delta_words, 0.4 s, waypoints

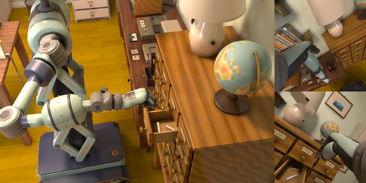R 43 803 722, 69 72 10, 71 -70 10, 0, tips 16 40 124, 17 51 126, 6 45 63, -10 43 55. L -100 558 1186, 0 100 0, -98 0 -20, 96, tips 15 12 123, 21 -106 124, 4 -106 125, -13 -107 122. Camera 1994, -2 71 70, 100 3 0

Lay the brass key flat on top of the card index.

R right 24 up 50 away 3 tipaway 4 tipright 25t503523490i505476487m500500500r500500500 L right 0
